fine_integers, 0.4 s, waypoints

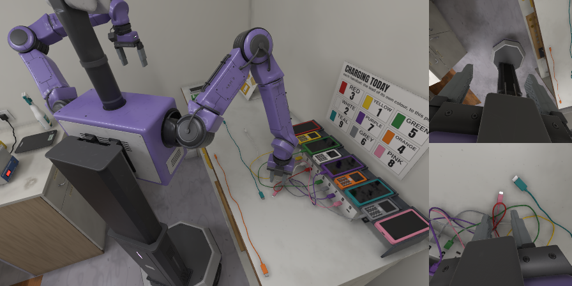R 220 -505 97, 0 0 -100, 5 100 0, 36. L 387 172 488, 0 0 -100, 0 -100 0, 94. Base. Camera -364 -493 828, 68 30 -67, 33 -94 -9
21982,-50511,9745,815,31391,9,3627,38748,17230,48753,31409,24,9,9400,0,0,0

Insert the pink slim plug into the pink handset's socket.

21897,-50491,5955,6514,30746,37,3627,38765,17254,48742,31408,21,8,9400,6,0,2
